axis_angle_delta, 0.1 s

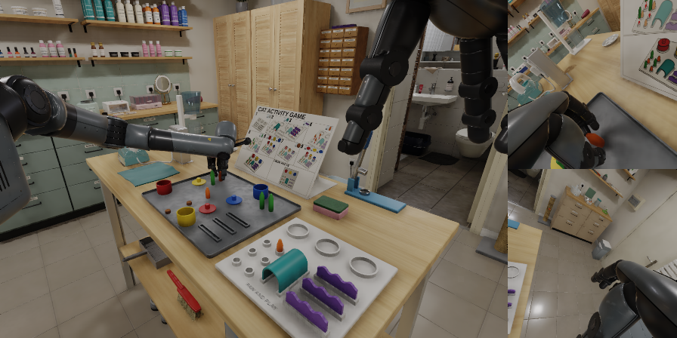R 650 -168 1264, 0 -1 -100, 100 0 0, 96, tips 17 -13 122, 29 106 123, 6 107 125, -18 107 121. L 478 652 893, 0 1 -100, 40 -92 -1, 27, tips 17 -25 123, 25 -68 125, 6 -69 125, -13 -40 66. Camera 493 -353 1319, 11 92 -38, 99 -12 -1

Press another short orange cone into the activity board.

right position: 0.0 0.0 0.0; rotation: 0.40 -0.59 -0.70 0.1
left position: 0.0 0.0 0.0; rotation: 0.72 -0.70 0.03 0.2; gripper: 2.7; thumb: 0.0 0.0 0.0; index: 0.0 0.0 0.0; middle: 0.0 0.0 0.0; ring: 0.0 0.0 0.0
